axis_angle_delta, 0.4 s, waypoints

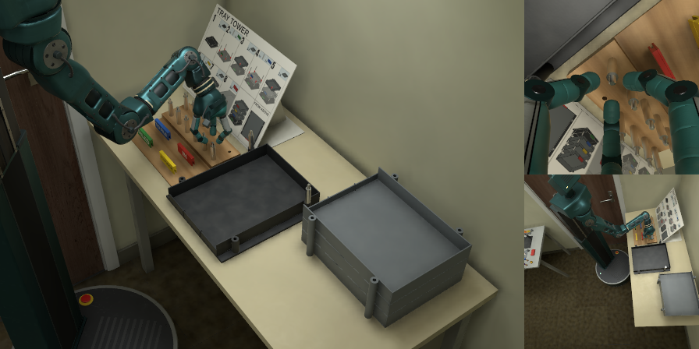R 360 330 109, 0 0 -100, -90 44 0, 28, tips 0 -22 152, 19 11 152, -19 11 153. Base. Camera 650 -1141 1363, -7 73 -68, 100 10 0

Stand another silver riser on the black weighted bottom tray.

position: -0.1 0.0 -4.5; rotation: -0.09 0.99 -0.06 0.5; gripper: 2.8; thumb: 0.0 0.0 0.0; index: 0.0 0.0 0.0; middle: 0.0 0.0 0.0
base: 0.0 0.0 0.0
